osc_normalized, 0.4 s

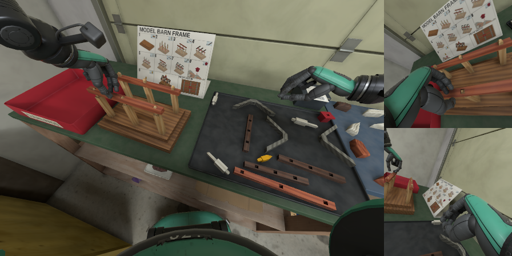R 439 -321 201, 30 56 -77, 71 41 57, 0, tips 16 40 121, 25 49 125, 5 48 124, -10 43 56, -22 42 51. L 492 211 202, 0 0 -100, -100 7 0, 15, tips 15 -31 124, 23 -62 125, 6 -59 125, -10 -40 66, -21 -39 60. Base. Camera 137 -7 444, 62 -6 -78, -8 -100 1

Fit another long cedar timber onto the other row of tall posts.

[0.000, 0.000, 0.000, 0.000, 0.000, 0.000, 1.00, 0.012, 0.116, -0.045, -0.025, -0.055, -0.027, 0.001, -0.059, -0.032, 0.001, -0.007, 0.025, 0.004, -0.006, 0.015, 0.002, 0.007, -0.017, 0.000, 0.000, 0.000, 0.95, 0.001, -0.029, 0.000, 0.000, 0.030, 0.001, 0.000, 0.038, 0.001, 0.000, 0.000, 0.000, 0.000, 0.000, 0.000, 0.000, 0.000, 0.000]
